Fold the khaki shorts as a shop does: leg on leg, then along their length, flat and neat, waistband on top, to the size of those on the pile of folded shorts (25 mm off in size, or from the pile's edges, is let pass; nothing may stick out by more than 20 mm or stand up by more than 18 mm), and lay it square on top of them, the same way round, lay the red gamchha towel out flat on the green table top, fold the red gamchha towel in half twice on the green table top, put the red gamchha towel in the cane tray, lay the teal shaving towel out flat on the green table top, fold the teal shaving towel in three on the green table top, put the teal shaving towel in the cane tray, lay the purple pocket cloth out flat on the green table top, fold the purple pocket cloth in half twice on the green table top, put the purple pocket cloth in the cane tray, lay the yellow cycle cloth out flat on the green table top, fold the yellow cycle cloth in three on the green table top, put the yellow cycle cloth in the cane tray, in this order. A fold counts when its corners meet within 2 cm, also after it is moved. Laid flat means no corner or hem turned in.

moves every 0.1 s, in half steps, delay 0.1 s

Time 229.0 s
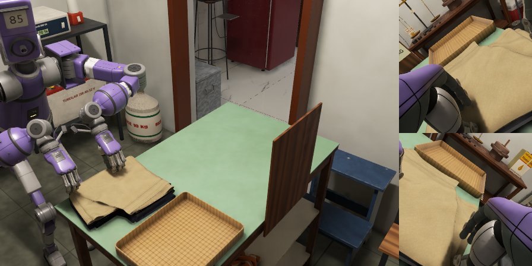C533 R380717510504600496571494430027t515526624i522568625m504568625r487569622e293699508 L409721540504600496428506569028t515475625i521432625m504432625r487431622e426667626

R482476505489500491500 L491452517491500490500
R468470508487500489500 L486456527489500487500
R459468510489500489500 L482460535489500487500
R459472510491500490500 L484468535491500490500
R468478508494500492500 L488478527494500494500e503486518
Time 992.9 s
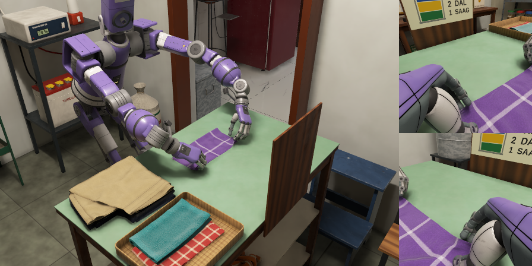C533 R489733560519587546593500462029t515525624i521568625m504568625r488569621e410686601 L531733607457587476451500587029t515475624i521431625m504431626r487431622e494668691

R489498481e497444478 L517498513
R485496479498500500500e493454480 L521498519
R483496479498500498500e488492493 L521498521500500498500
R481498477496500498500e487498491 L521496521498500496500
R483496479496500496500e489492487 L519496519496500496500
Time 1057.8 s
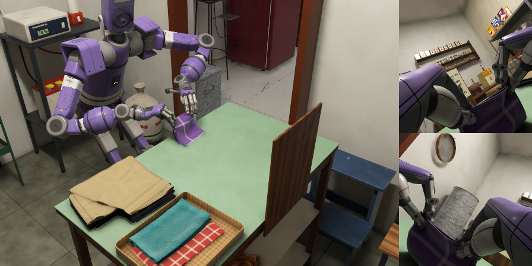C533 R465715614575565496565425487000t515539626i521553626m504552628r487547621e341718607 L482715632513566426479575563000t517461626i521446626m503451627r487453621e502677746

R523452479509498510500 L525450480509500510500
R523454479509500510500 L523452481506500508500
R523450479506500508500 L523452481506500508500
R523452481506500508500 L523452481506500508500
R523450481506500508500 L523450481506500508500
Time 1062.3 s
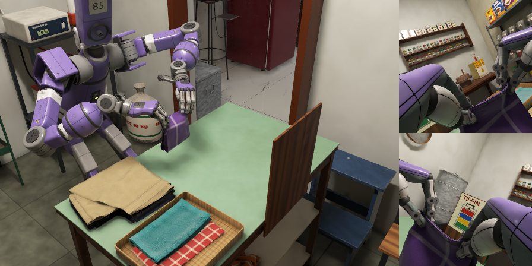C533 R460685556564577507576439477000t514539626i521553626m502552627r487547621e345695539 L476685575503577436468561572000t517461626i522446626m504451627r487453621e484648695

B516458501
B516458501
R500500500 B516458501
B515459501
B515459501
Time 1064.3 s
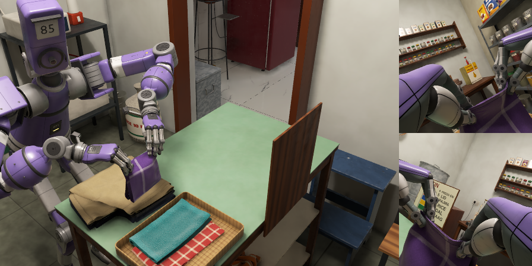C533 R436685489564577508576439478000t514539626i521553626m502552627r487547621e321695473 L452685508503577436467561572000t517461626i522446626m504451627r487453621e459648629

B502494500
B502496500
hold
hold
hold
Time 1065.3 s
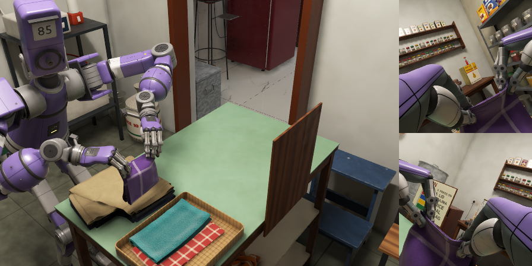C533 R436685488564577507576439478000t514539626i521553626m502552627r487547621e321695471 L452685507503577436467561572000t517461626i522446626m504451627r487453621e458648627

hold
hold
hold
R506500492 L508500492
R515500479 L515500481
R524502467 L524502467
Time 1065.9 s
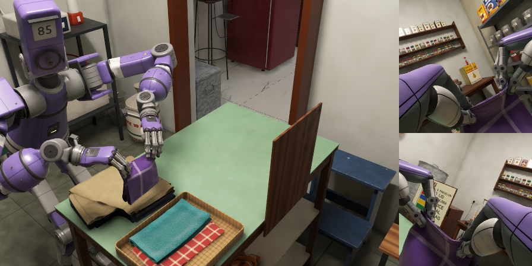C533 R437685486564577507576439478000t514539626i521553626m502552627r487547621e322695470 L453685505503577436467561572000t517461626i522446626m504451627r487453621e458648625

R530502460 L532502460
R533502456500502500500 L535502456500502500500
R533504456 L535504456
R533506456 L536506458
R534506458 L536506458
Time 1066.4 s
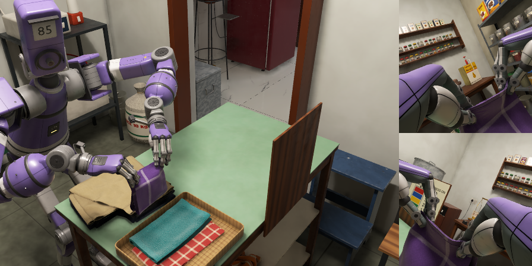C533 R445686475564577507576439477000t514539626i521553626m502552627r487547621e327693470 L462686494502577436468561573000t517461626i522446626m504451627r487453621e459649615

R536506460 L536506460e499502458
R536508460 L536506462e498500462
R536506460500502500500 L538508462500500502500
R536510462 L538510464500502502500
R538506464e532484504 L540508464
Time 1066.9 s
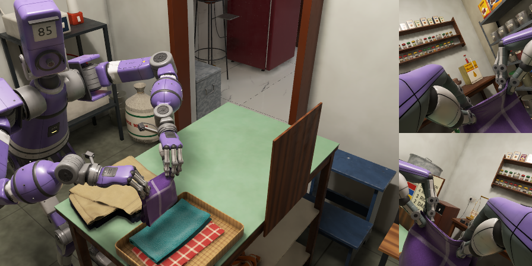C533 R455688465564577507576439477000t514539626i521553626m502552627r487547621e335691470 L471688483501577436468560573000t517461626i522446626m504450627r487453621e458650604

R538510466e532482504 L540512466
R540512464498502498500 L540512466498498498500
R542516463 L542518463
R540518464 L542520465
R538520464498500498500 L540520466498500498500
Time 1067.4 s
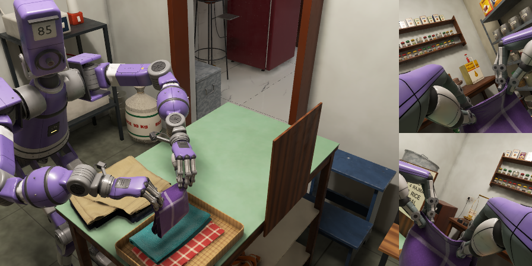C533 R465691455564577506575439477000t514540626i521553626m502552627r487547621e345688472 L481692474502577436468561572000t517461626i522446626m504450627r487453621e457655593

R538526468 L538522468
R534528470 L534528470
R531532474498500498500 L531532476
R525536476 L525538478498500498500
R517536483498500498500 L519536485
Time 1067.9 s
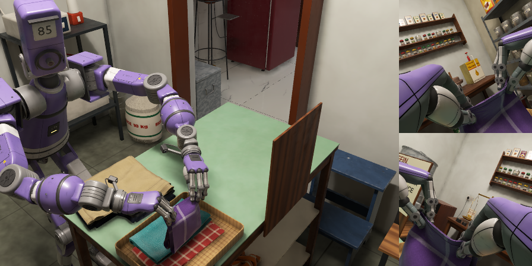C533 R473699448565576506575437478000t514539626i521553626m502552627r487547621e357688478 L490699466502576435469562572000t517461626i522446626m504450627r487453621e453665581

R511528489 L512530491498498498500
R506516496 L506516496
hold
L500500500
R498500498
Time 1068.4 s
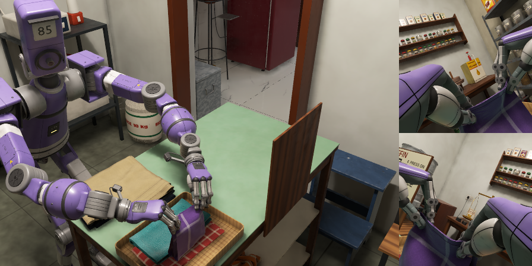C533 R475703447566575505574437478000t514539626i521553626m502552627r487547621e360689480 L491703465503575434469563571000t517461626i522446626m504450627r487453621e451669579

hold
R500504500 L500502500
R498508502 L498506502
R496514504 L496514504
R492518506 L494518506
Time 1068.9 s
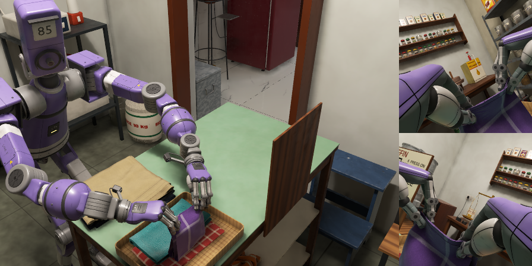C533 R475705447566575505574437478000t514539626i521553626m502552627r487547621e359690480 L491705465503575434469563571000t517461626i522446626m504450627r487453621e451670579

R488518509 L491520511
R485514513500500502500 L485516515502500502500
R483514515 L483512515
R481512515502500502500 L483512517502500502500
R481514515504500502500e471504488 L481514515502502502500
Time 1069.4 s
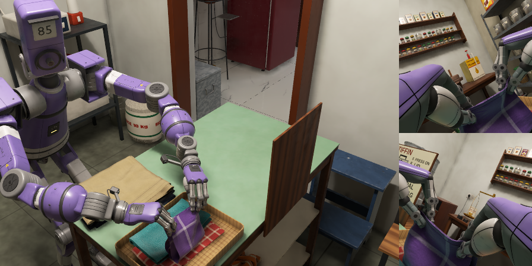C533 R471709450565576505575438478000t514539626i521553626m502552627r487547621e353694478 L487709469503576435468562572000t517461626i522446626m504451627r487453621e454672585

R481514515504500504500e473502488 L483514517502500504500
R483514513502500504500 L483514515502500504500
R483516515502500504500 L485514515504500504500
R483516515 L483514515
R483516515502500502500 L485516515502500502500
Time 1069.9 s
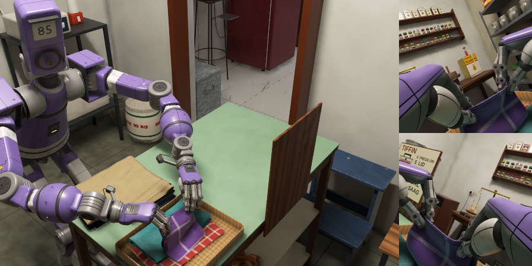C533 R466713454563577507576440476000t514540626i521553626m502552627r487547621e347695476 L483712473501578437467560573000t517461626i522446626m504450627r487453621e456673590

R485516513502500504500 L485518515502500502500
R485516513 L487514513502500502500
R485518513502500502500 L485518513502502504500
R483518511504500502500 L485518513502502504500
R485516513504500504500 L485518513502500502500
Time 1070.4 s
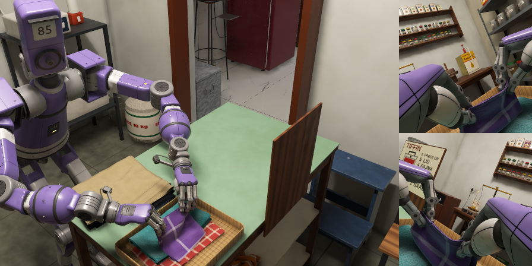C533 R462717458561579508577442475000t514540626i521553626m502552627r487547621e342698476 L479717476498579438466558574000t517461626i522446626m504451627r487453621e457675594

R485518513 L485518513502500502500
R487518511502500504500 L485518513504500504500
R485518513504498504500 L487518513504500506500
R487518513504500504500 L487518513
R485520513502500504500 L487520515504500504500
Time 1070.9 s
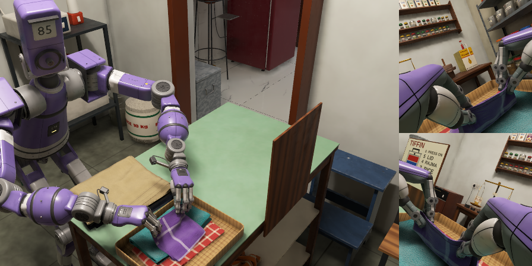C533 R458722461559580511579445473000t514540626i521553626m502552627r487547621e338701476 L475722480496580440464555576000t517461626i522446626m504450627r487453621e457677597

R487520513502500504500 L487518513504500504500
R485518511504500504500 L487516511504500504500
R485518511504500504500 L487520513502500504500
R485520513502500504500 L487520513502500504500
R489516511502500504500 L489516513
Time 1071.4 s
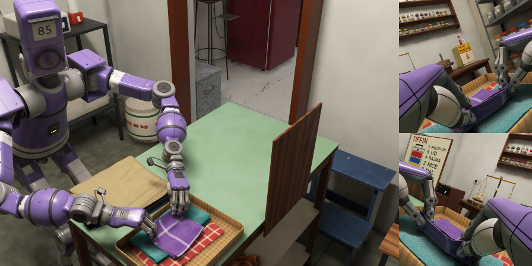C533 R455727464556582513581449472000t514540626i521553626m502552627r487547621e335704477 L471727483494582442462551577000t517461626i522446626m504450627r487453621e457678600

R490514509 L489512511502500502500
R492508506 L492508506
hold
hold
hold
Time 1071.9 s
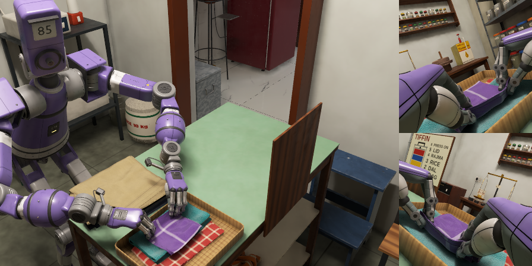C533 R453729466555582513581450471000t514540626i521553626m502552627r487547621e333705477 L470729484493582443462550577000t517461626i522446626m504450627r487453621e457680601

R500500500t505540481i498478489m503487492r500502500 Lt502464482i498521490m501511493r500499500
Rt503521491i500494497m502497496r500509501 Lt500481491i499508496m501500497r500491501
R500498500498498498500t501496498i500508499m501510498r499516501 L500498500500500498500t498504498i500491500m501488500r499484501
Rt500486499i499514500m499512499r500517501 Lt498515499i500489499m502481500r500484501
R498496500t500482498i499517499m500514498r501511500 L498498502498500498500t497518500i500486499m501483500r501490499
Ri500510499m500510499r501508499 L500498502i500491499m501489499r501492499
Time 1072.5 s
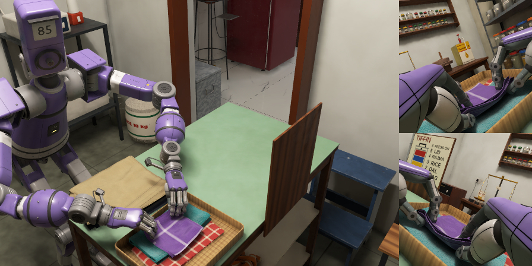C533 R453728466556582513581449472020t515531625i521566626m504564626r487564622e333704477 L470728484494582443462551577020t515470624i521435626m504435626r487437622e457680602

R500496500500500498500t500494500i500503499m500504500 L500498500t499505501i500496500m500496500
Ri500498500 L500496498r500496500
R500498500t500501501 L498498500500500498500t500499500i500501500m500501500
R498498502498500498500 L498496502498500498500
hold
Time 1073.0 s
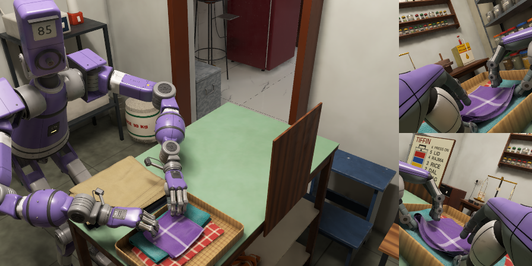C533 R453728466557581512581448473029t515525625i521568626m504569626r488568621e333705477 L470728485495581442463552577029t515475624i521432625m504432625r488431621e457681602

R500498500 L500498500
hold
hold
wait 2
R494498502 L496498504500500498500
R488496505498500498500 L495496510
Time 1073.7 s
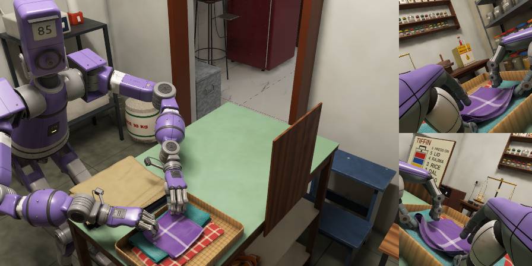C533 R453727466557581512580447473028t515525625i521568626m504569626r488568621e332705477 L469727485495581442463553576028t515475624i521432625m504432625r488431621e457681603

R480492507 L491492519498500498500
R477488509498500498500 L487488523498502498500
R475486510 L490488527e506490528
R472486508e472496494 L489484525e506484526
R474484508e473492492 L489484523e505482524
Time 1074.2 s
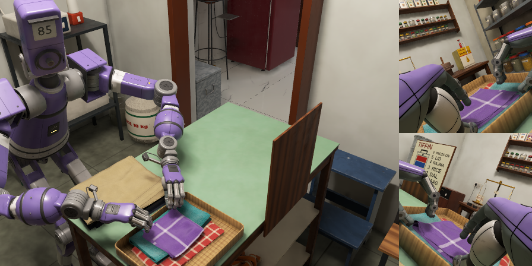C533 R447724468558580511580446474028t515525625i521568626m504569626r488568621e326706477 L467724491496581441464554576028t515475624i521432625m504432625r488431621e458680609

R476482505502500502500 L491482523
R478482505 L493482522502500502500
R478478503504500502500 L493478522502500504500
R480476501504500504500 L495474518504500506500
R486476499504500506500 L499476514504500506500
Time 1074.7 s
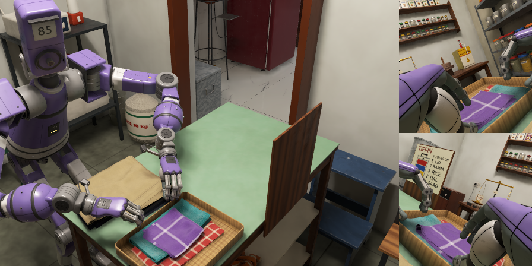C533 R441719469557581513581448472028t515525625i521568626m504569626r488568621e320703475 L465719496494581442463552577028t515475624i521432625m504432625r488431621e460673615

R490474497504500508500 L502474508506500506500
R494472496506500508500 L502474508506500508500
R494470494508500508500 L504470506507500510500
R496470494509500510500 L504470506509500510500
R496470494507500510500 L504470504508500508500
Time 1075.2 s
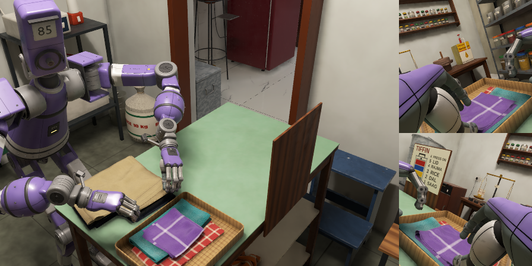C533 R439712468551584517584455469028t515525625i521568626m504569626r488568621e321698472 L465712498489584447459545580028t515475624i521432625m504432625r488431621e460660614

R498470496506500508500 L502468504508500508500
R498474496506500506500 L502474502506500508500
R498478498504500506500 L502478502504500506500
R500490500502500504500 L502490500
hold
